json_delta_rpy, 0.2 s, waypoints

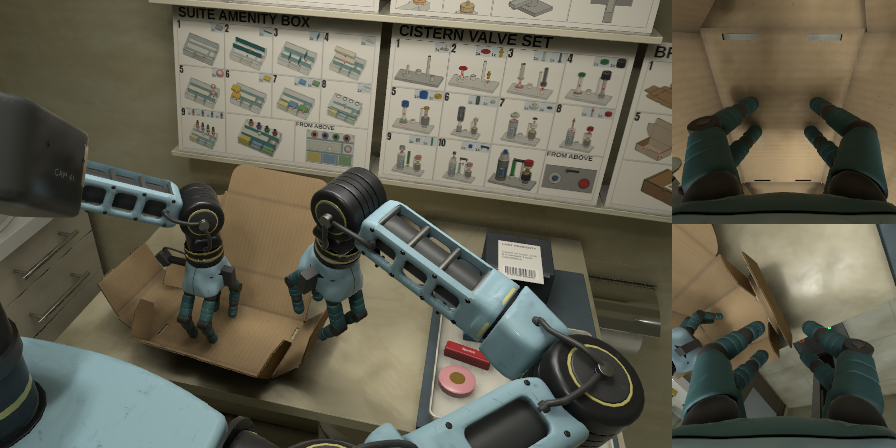R 441 -138 142, 19 19 -96, -53 -81 -26, 38, tips 19 -27 131, 19 27 131, -19 26 131, -19 -27 131. L 509 70 18, 0 0 -100, 99 -12 0, 53, tips 19 35 132, 19 -34 131, -19 -34 131, -19 32 131. Base. Camera -146 -289 690, 82 18 -55, 24 -97 2

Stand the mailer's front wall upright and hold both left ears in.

{"right": {"position": {"x": -23.9, "y": 16.9, "z": -5.8}, "rotation": {"roll": -0.7, "pitch": 2.8, "yaw": -19.5}, "grip": 0.26, "thumb": {"thumb_x": 0.0, "thumb_y": 4.5, "thumb_z": -1.5}, "index": {"index_x": 0.0, "index_y": -7.1, "index_z": -1.5}, "middle": {"middle_x": 0.0, "middle_y": -7.1, "middle_z": -1.5}, "ring": {"ring_x": 0.0, "ring_y": 7.1, "ring_z": -1.5}}, "left": {"position": {"x": 0.2, "y": 1.1, "z": -9.6}, "rotation": {"roll": 0.0, "pitch": 0.0, "yaw": 0.2}, "thumb": {"thumb_x": 0.4, "thumb_y": -0.3, "thumb_z": 0.3}, "index": {"index_x": 0.0, "index_y": -0.4, "index_z": 0.8}, "middle": {"middle_x": 0.0, "middle_y": 1.5, "middle_z": 0.0}, "ring": {"ring_x": 0.0, "ring_y": 1.2, "ring_z": 0.4}}, "base": {"forward": 0.2, "left": 0.0, "turn_left": 0.0}}
